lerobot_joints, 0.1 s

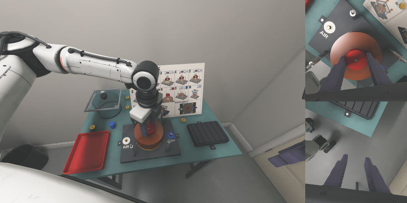R joints 65 74 -47 127 96 -109 14, 340 -329 1032, 0 0 -100, 60 -80 0, 42. L joints 101 32 -100 117 97 -82 157, 368 95 971, 0 0 -100, 95 -30 0, 50. Torso joints 395. Base. Head 15 45. Camera 149 21 1367, 69 18 -71, 25 -97 0
{"right_j1.pos": 64.9, "right_j2.pos": 74.3, "right_j3.pos": -46.8, "right_j4.pos": 126.6, "right_j5.pos": 96.0, "right_j6.pos": -108.8, "right_j7.pos": 13.7, "right_grip.pos": 33, "left_j1.pos": 101.0, "left_j2.pos": 31.8, "left_j3.pos": -100.0, "left_j4.pos": 117.3, "left_j5.pos": 96.6, "left_j6.pos": -82.3, "left_j7.pos": 156.5, "left_grip.pos": 39, "t1.pos": 395.4, "forward.pos": 0.0, "left.pos": 0.0, "turn_left.pos": 0.0, "pan.pos": 14.6, "tilt.pos": 44.9}

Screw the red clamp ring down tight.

{"right_j1.pos": 64.9, "right_j2.pos": 74.4, "right_j3.pos": -46.8, "right_j4.pos": 126.7, "right_j5.pos": 96.0, "right_j6.pos": -108.8, "right_j7.pos": 13.7, "right_grip.pos": 33, "left_j1.pos": 100.8, "left_j2.pos": 31.8, "left_j3.pos": -99.8, "left_j4.pos": 117.5, "left_j5.pos": 96.4, "left_j6.pos": -82.5, "left_j7.pos": 152.5, "left_grip.pos": 29, "t1.pos": 395.4, "forward.pos": 0.0, "left.pos": 0.0, "turn_left.pos": 0.0, "pan.pos": 14.5, "tilt.pos": 44.9}
